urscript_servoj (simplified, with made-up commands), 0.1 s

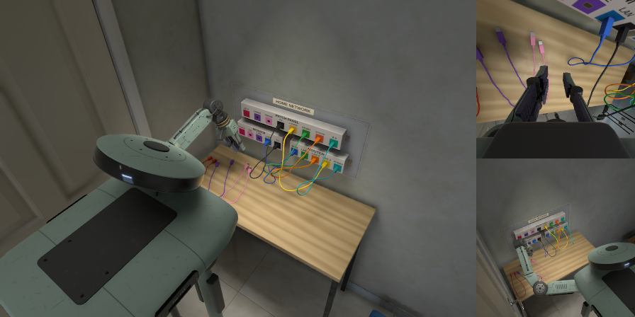R joints -73 92 68 82 -108 -96 -26, 747 231 195, 20 -36 -91, 17 -90 39, 27. Torso joints 582. Base. Camera -167 -499 1123, 59 48 -65, 59 -81 -6
servoj([-1.2763, 1.6101, 1.1942, 1.4233, -1.8832, -1.6751, -0.4472])
rq_move(198)
set_torso([0.582])
set_base([0.000, 0.000, 0.0000])

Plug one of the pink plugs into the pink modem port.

servoj([-1.2900, 1.6243, 1.2821, 1.5346, -1.7374, -1.6229, -0.4805])
set_torso([0.585])
